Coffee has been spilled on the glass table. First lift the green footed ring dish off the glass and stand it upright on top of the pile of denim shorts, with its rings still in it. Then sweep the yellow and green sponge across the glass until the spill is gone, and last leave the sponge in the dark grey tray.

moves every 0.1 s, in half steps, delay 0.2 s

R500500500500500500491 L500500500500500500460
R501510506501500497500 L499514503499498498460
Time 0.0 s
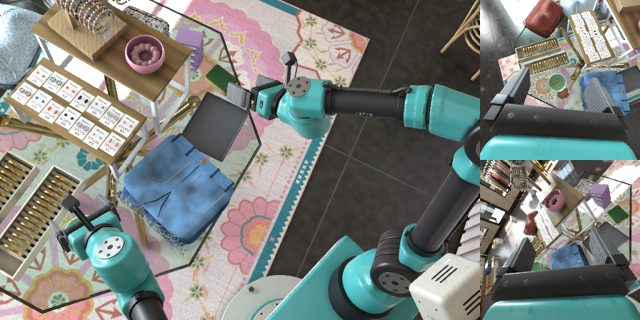C568 R526759403430541558571547552094 L440756320445560558579516559094

R503528519504500494500 L499534507496492497460
R506552533507498487500 L497560513493486495463
R509572543509496482500 L497580515492482493500
R508586550510496479500 L496598518493480495500
R510592554511496478500 L497604520494480496500
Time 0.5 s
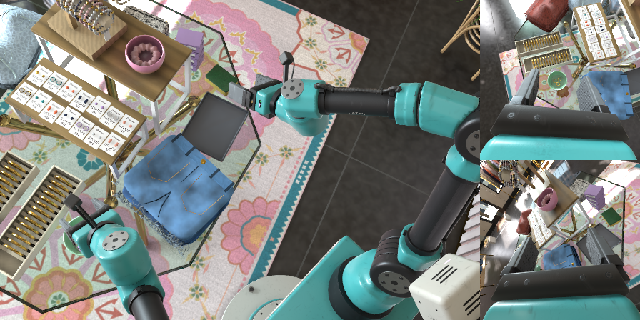C568 R527767408432544559573540555085 L439765322442563552575516564062

R510592555510494479500 L495604521494480496500
R510592555509494482500 L496604522496480497500
R510592555509494482500 L498606521500480500500
R510592554507492483500 L496604522501482502500
R510592554506492486500 L496604522504482503500
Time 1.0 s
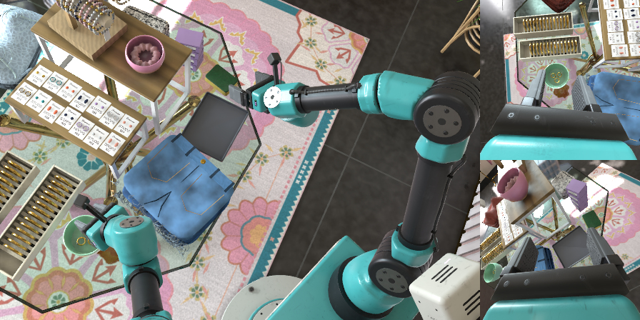C568 R529795424438552559576519562085 L438796328435567536560517578048

R510592554507492487500 L496604522508484503500
R509592556505490488500 L496598522510486502500
R508590554503490489500 L498590521510488502500
R510592554504490491500 L497574517510490502500
R510590554505490493500 L497552511508492503500
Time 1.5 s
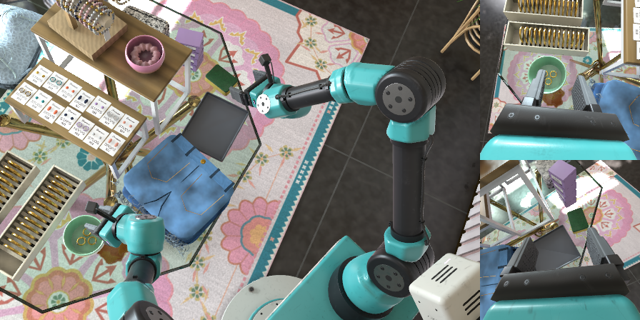C568 R531818438440556557572507569085 L437821333429564530549513586048

R509586552504490495500 L499530507505496502500
R507582548503490496500
R507566539504492498500
R505546527
R502526517502498499500
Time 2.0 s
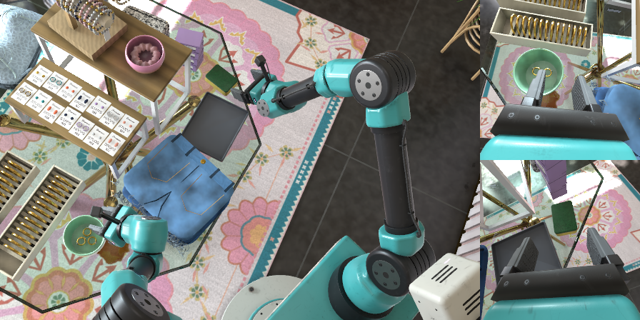C568 R533841452437558552565501576085 L437831336427561530544508589048

hold
R501500502
hold
hold
R493508504 L495508503
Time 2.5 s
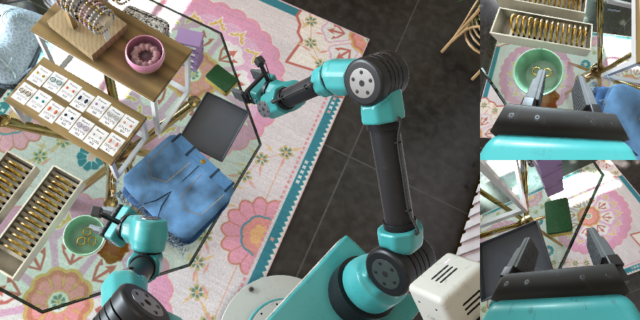C568 R534846455437557552564500577085 L437831336427561531545508589048

R483522511 L487520509
R472536516500498500500 L478534514
R466546522 L471540517
R463550524 L468544516
R464550523500498500500 L469542518
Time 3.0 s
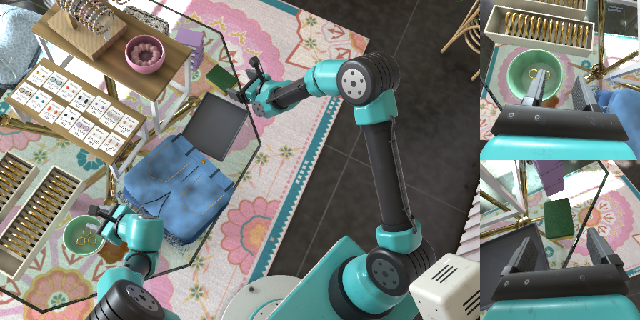C568 R530851458437557552563500578085 L433836338427562530545509589048

R471540517 L474534515
R480530513 L482524509
R501500502 L502498499
hold
hold
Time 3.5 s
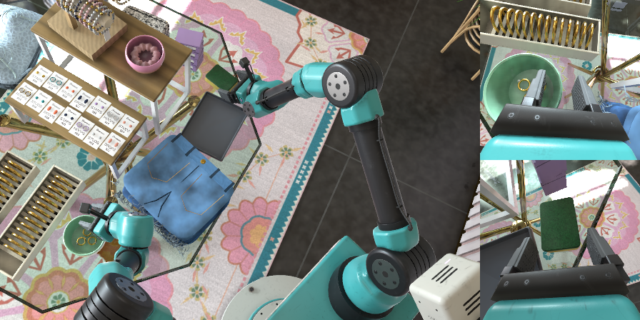C568 R523860462436557551562500578085 L427845341427562530545509589048

hold
R500500500
R500500500500500500491
R496500502 L496506502
R494498505 L493510504
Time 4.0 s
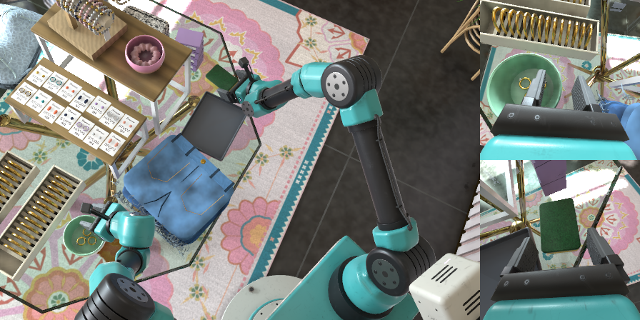C568 R523860462436557551562500578080 L428844341427561531545508589048

R492504506 L492510502
R495510507
R497512504
hold
R500502500
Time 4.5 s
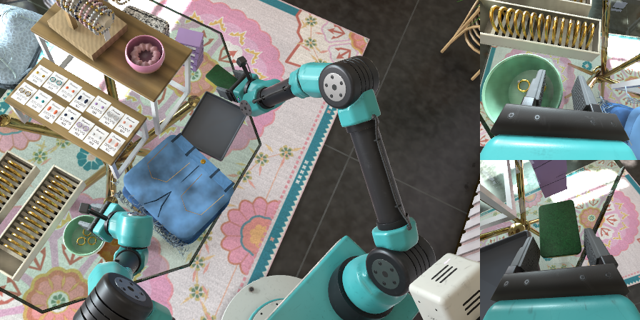C568 R522861463436557551562500578076 L427846342427561530545509589048

hold
hold
hold
R500500500500500500460 L500500500500500500460
R500500500500500500460 L500500500500500500460
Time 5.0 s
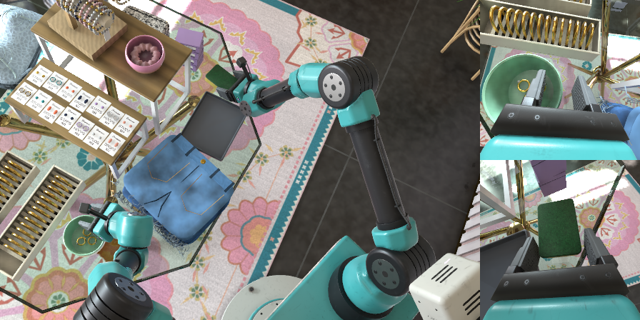C568 R522862463436557551562500578076 L427846342427561531545508589048

R500500500500500500460 L500500500500500500460
R500500500500500500460 L500500500500500500462
hold
hold
hold
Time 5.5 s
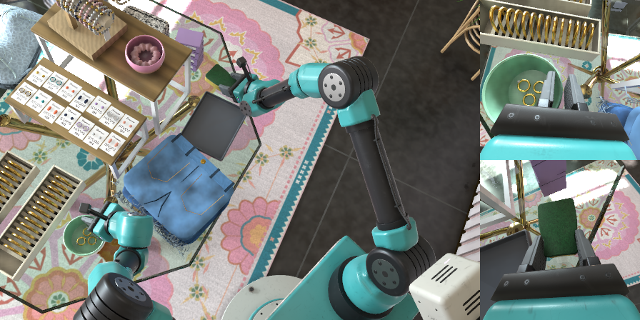C568 R522861463436557551562500578046 L427846342427561531545508589015

hold
R498502501500500500494
hold
hold
hold
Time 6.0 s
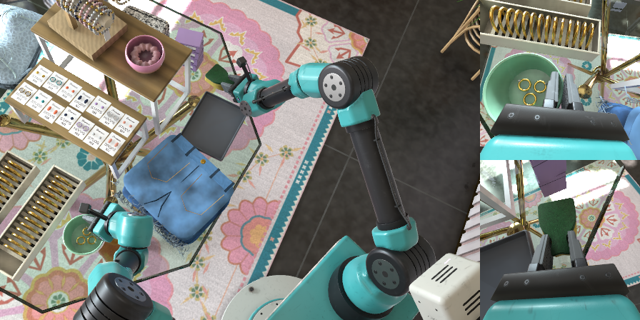C568 R522861463436557551562500578028 L427845342427561531545508589010

R503496496 L501492502
R514482488500500500508 L501472502500502500500
R526466480 L504446503498506501500
R533454472498498496500 L510422506498510501500
R536452466498492492500 L523410513498514501500
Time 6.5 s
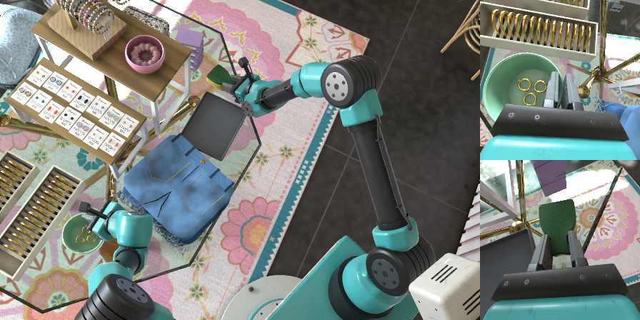C568 R525857461436557551562500578029 L427840342428562532546508588010

R536456461496482484500 L541406524498516501500
R535464459493476477500 L556414534500514500500
R534468456493474474500 L568424541500514500500
R533472454494476476500 L577438546498514501500
R533472454494474476500 L586448550499514503500
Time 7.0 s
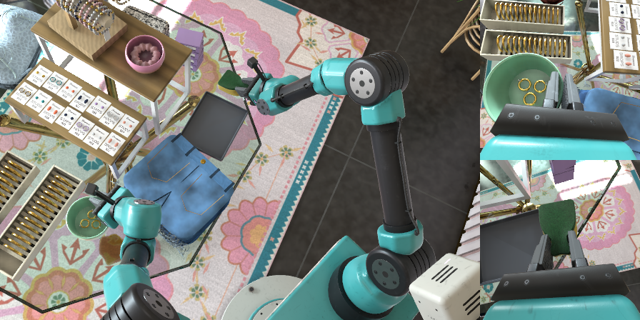C568 R534846450439569539548494587029 L439817349433562541558508581010

R534472456493472474500 L592462552501516502500
R535470455494474476500 L593478554500516500500
R534470453494474476500 L595490554500514500500
R532470452495470478500 L598498555498514501500
R528470450494470480500 L596500556498514501500
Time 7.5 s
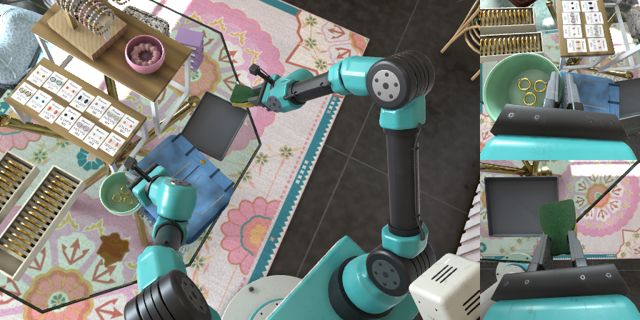C568 R544839438449583521524490597029 L464808363439561550568508573010

R528470450494470483500 L595502557500514500500
R525470449492468484500 L590506553500514500500
R523468448489466488500 L576514542500512500500
R520468447488466490500 L556526530500510500500
R517470446488466495500 L534536518
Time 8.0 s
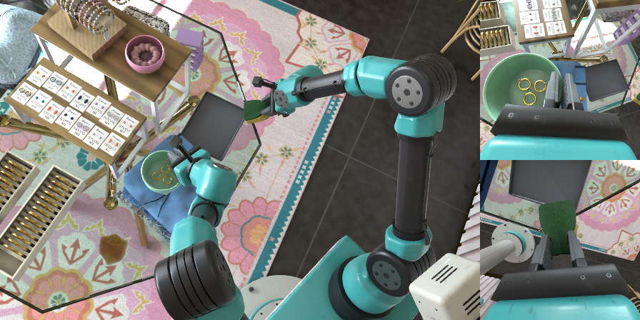C568 R551831425458591505497493600029 L487809376445562557576508564010

R517470446487466500500 L516540510
R514470448484468504500 L506538504
R511470447484468508500 L502528499
R508472449484470513500 L499512498
R505472453483472515500 L500502500
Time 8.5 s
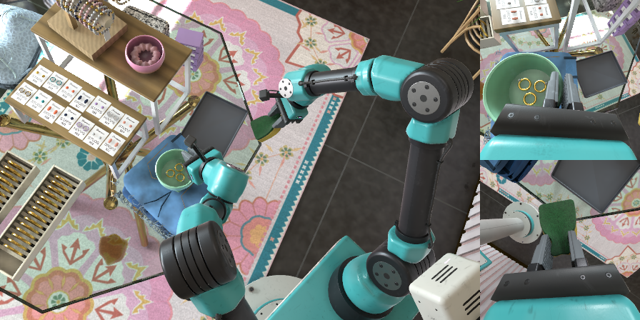C568 R556823410462591482466505594029 L494819380447562559578508562010

R502472456483474520500 L500502500498500501500
R503474458484476522500
R503476458483478524500
R501476459484480526500
R500476462486482530500
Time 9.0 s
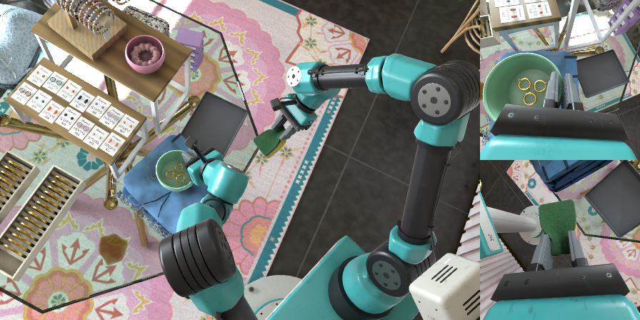C568 R557815396454578457441509580029 L494820380447561559578508562010

R501476466486484530500
R501478468488488529500
R501482475490492523500
R501492488493496513500
R499498498
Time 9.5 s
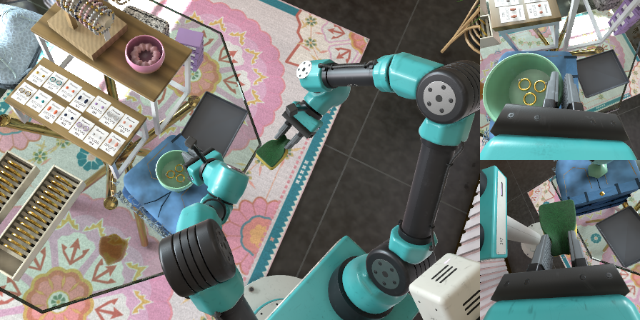C568 R558809387444560444430501571029 L494820380447561559578508562010

hold
hold
L498502501500500500537
hold
hold
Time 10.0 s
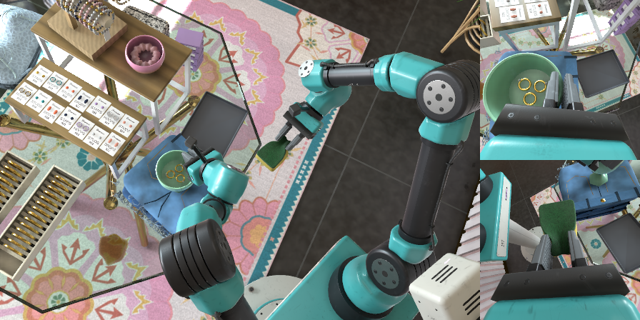C568 R558809386442557441429500570029 L494820380447561559578508562012

hold
hold
hold
hold
hold
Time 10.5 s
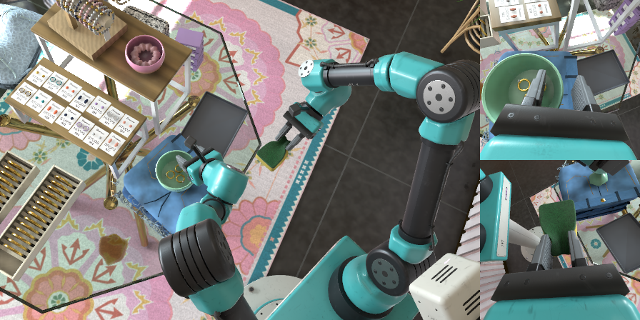C568 R558809386442557441429500570029 L494820380447561559578508562047

hold
hold
L505480493500500500540
L512460485500500500540
L518450482497502499540
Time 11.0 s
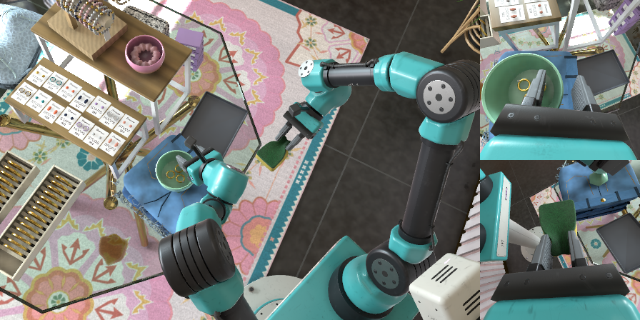C568 R558809386442557441429500570029 L494818379447561559578508562052

L517448480495506498533
L515454477490516498500
R498500496 L511464474484526499500
R486500485 L508472467480530497500
R471500470 L506478463482532496500
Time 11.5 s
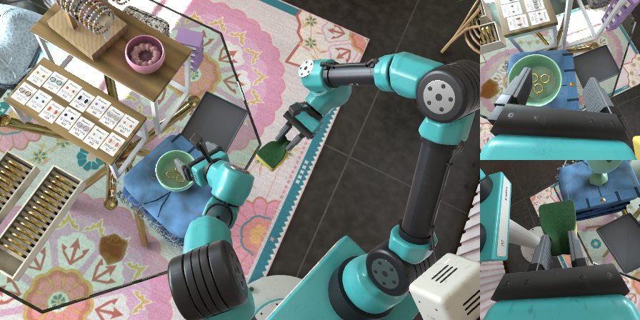C568 R558809386442557441429500570029 L498807374453565559583511554093

R459500460 L501482459484532495500
R457500455 L499488458483532493500
R454498454 L498492456483532493500
R454498454500498500500 L497494454487532493500
R456498453 L497494454492534493500
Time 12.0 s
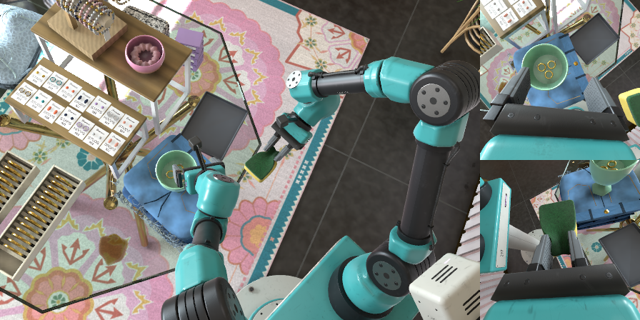C568 R547808376443557442429500570029 L499802362476578558597514521094

R454500454 L496492453494536492500
R454498454 L498492452494534492500
R454498454 L497492450495534491500
R457498455 L497492454502534490500
R454500454 L497494454503534489500
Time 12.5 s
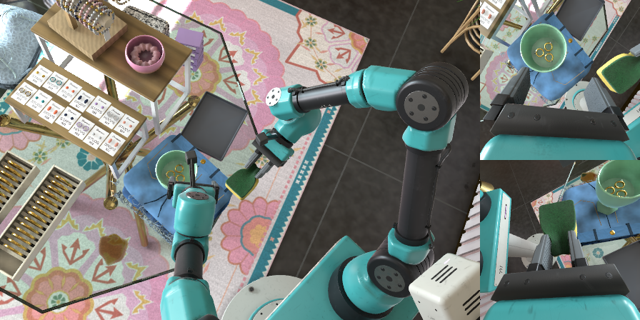C568 R536808364443557441428500569029 L498800350498582557599508491094

R454500454 L499492454508534489500
R455498456 L496490453512534492500
R456498453 L496490453513532491500
R457500455 L499492454515530490500
R462498461 L504498460515528490500
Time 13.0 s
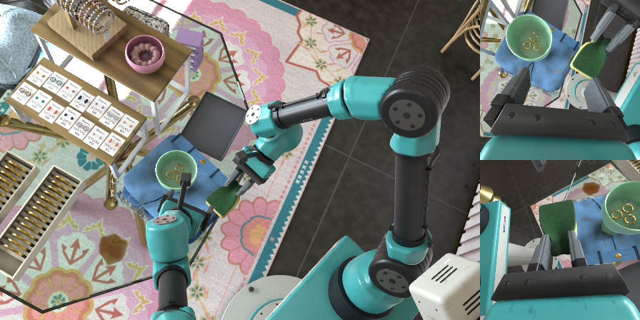C568 R522808350443557441428500569029 L497797336527576559591501458094

R472498472 L510506468514524488500
R484500486500498500500 L516514483514524488500
L521518498514526488500
R500500500 L526522511512524489500
L527522518512522489500
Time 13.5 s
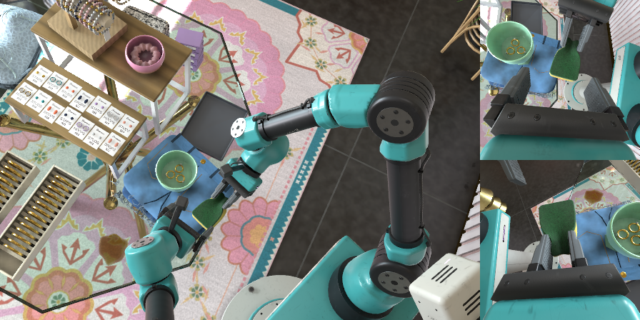C568 R515808344444557440427500569029 L500799329549564560577500437094

L529530526508514494500
L533538533
L531532529
L519522519
L509512509
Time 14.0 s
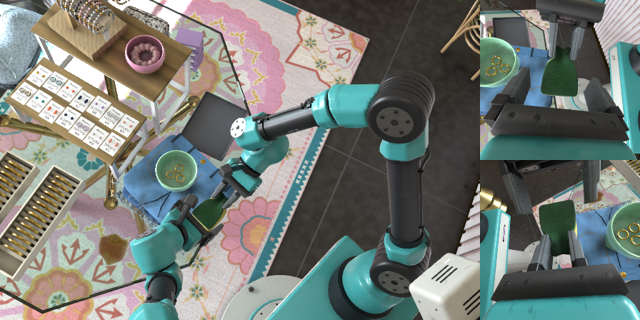C568 R515808344444557440427500569029 L508807336559557557570500429094

hold
hold
hold
L501506497
L503510496
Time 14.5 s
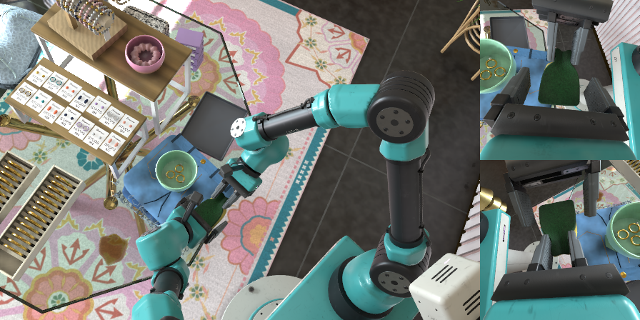C568 R515808344444557440427500569029 L510808337558557557570500429094

L503508496
hold
L500500500
hold
L500500500500500500460
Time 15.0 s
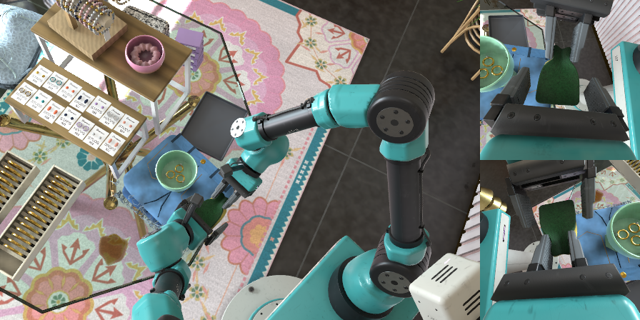C568 R515808344444557440427500569029 L510810337558557557570500429094

L500500500500500500460
L500500500500500500460
L500500500500500500460
L500500500500500500460
L500500500500500500490
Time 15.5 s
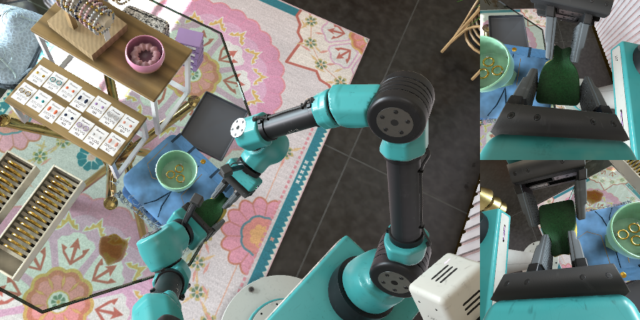C568 R515808344444557440427500569029 L510810337558558557570500429062

L500500500500500500490
L500500500500500500490
L500500500500500500490
L500500500500500500490
L500500500500500500490
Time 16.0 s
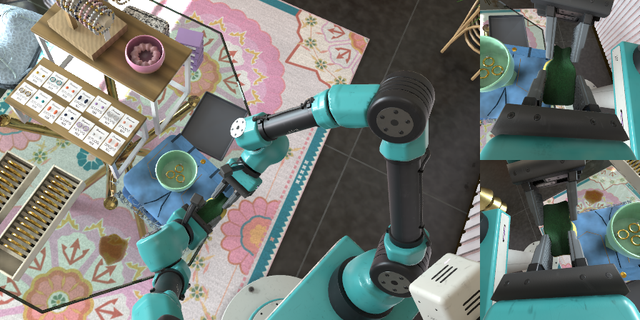C568 R515808344444557440427500569029 L510810337558558557570500429045

L500500500500500500490
L500500500500500500490
L501500502500500500493
hold
hold
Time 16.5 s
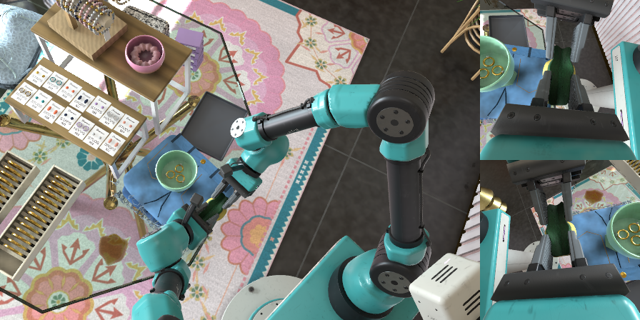C568 R515808344444557440427500569029 L510810337558557558570500429029

hold
hold
R500500500500500500540
R500500500500500500540
R500500500500500500540
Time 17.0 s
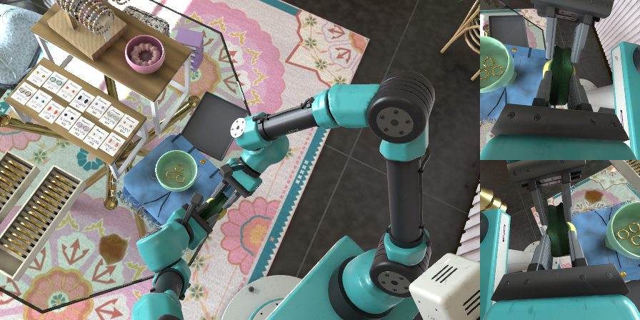C568 R515808344444557440427500569032 L510810337558557558570500429029

R500500500501500502533
hold
hold
hold
hold
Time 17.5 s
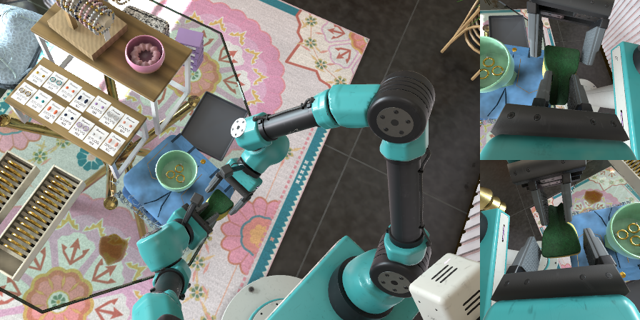C568 R515808344443557441427500569078 L510810337558557558570500429029

R506498508 L491500491
R519494519499500498500 L476500479
R534492536497504499500 L457502468500494500500
R549490551497510499500 L438504458499482498500
R558488565499518498500 L423508452499476498500
